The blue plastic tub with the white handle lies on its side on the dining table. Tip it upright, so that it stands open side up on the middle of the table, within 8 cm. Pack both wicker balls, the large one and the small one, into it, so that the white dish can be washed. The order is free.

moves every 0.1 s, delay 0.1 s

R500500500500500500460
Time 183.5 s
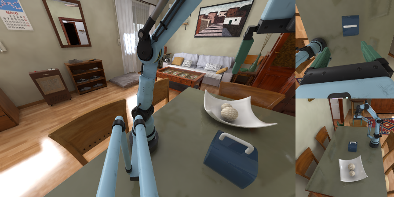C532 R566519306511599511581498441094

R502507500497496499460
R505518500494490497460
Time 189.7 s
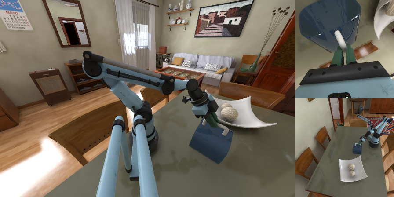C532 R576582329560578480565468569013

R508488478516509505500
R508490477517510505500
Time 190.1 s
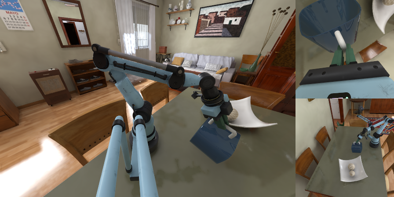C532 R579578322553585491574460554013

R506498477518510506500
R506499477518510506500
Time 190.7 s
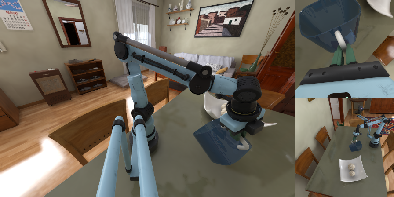C532 R582577309542590514587456522013

R502509480519511506500
R502511480519511506500
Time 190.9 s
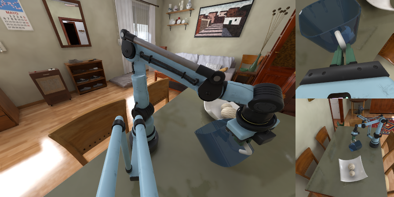C532 R583579304539589524590458509013

R502513481519510507500
R501515482519510507500
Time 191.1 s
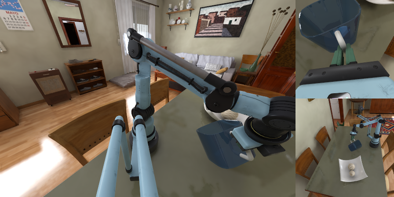C532 R583580301537587531592461499013

R500517483519510507500
R499518484518510506500
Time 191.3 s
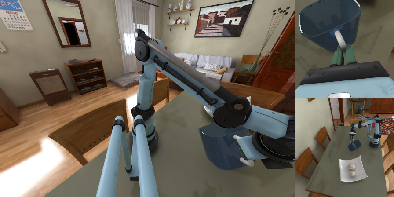C532 R584584297535584541593467486013

R499520484518510506500
R499521485519510507500
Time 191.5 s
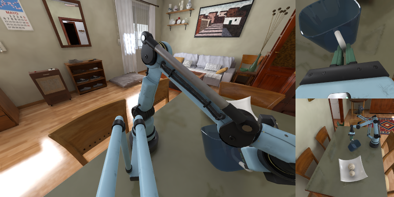C532 R583588294535580549593473476013

R498522487519510507500
R498523488519510506500
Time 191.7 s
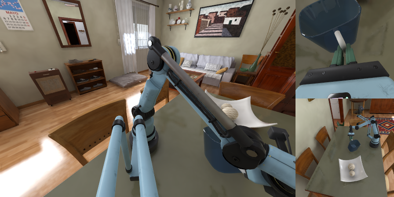C532 R583591292535576554593479469013

R497524490517509506500
R497524491515508505500
